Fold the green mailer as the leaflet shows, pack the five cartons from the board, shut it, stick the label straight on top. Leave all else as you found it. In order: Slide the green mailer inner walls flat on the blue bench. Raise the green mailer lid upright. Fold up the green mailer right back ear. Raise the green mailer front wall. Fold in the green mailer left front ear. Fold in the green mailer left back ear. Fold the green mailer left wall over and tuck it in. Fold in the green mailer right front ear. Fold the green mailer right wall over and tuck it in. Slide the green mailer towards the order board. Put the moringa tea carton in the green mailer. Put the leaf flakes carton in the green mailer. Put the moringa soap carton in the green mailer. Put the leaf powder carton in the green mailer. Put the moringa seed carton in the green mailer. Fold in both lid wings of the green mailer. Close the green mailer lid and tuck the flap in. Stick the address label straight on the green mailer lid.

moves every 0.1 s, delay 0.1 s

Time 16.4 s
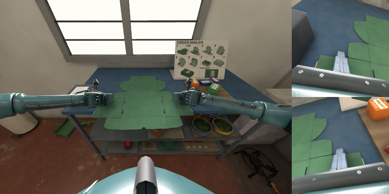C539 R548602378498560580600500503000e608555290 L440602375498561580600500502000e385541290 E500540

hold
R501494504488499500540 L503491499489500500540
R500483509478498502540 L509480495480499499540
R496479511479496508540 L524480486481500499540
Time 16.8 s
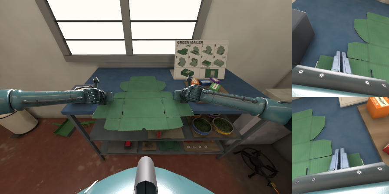C539 R549600379497570571600501503008e608552291 L440599374498569572600500503008e385539290 E500540

R492485508481493513540 L536491475484500500540
R491490507483491516540 L541497470485500500540e521489517
R490492506485491518539 L542500469486500499540e523490517
R489495505486491519500 L542500469487500499540e525492517
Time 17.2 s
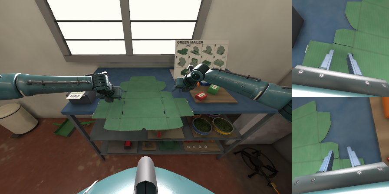C539 R545594382475584548597522511044e605546295 L456595363498585553600500503044e392531296 E500540

R489497505486490519500 L541500470487500500540e527494517
R489498505487490519500 L542500470487500500540
R490500504487492519500 L540502470488500500533
R492503504486494517500 L532510475490500500500
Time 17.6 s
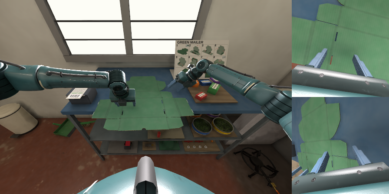C539 R541592385445580525584552517070e598549299 L474595349499593536600500503080e404528303 E500540

R494508504486495515500 L524519483492500499500
R495508503490496511500 L515519489495500499500
R497506501 L507513495
R500504500 L501508499
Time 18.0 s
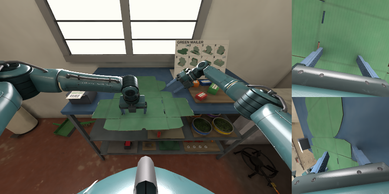C539 R538595386429570507570570512070e584553306 L483602342499596526600500503100e413532308 E500540

R501504500 L500508500
R497504501 L500508500
R490502502
R485501502
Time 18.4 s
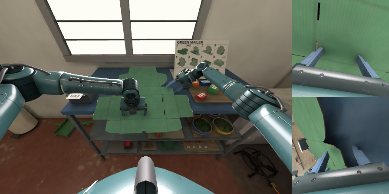C539 R537596386429570508570570512070e582553307 L483604342499596527600500503099e413534308 E500540

R485502502 L499502500
R488502502 L499498505499500501500e504494501
R493502501 L499490515498500501500
L499489525497500500500
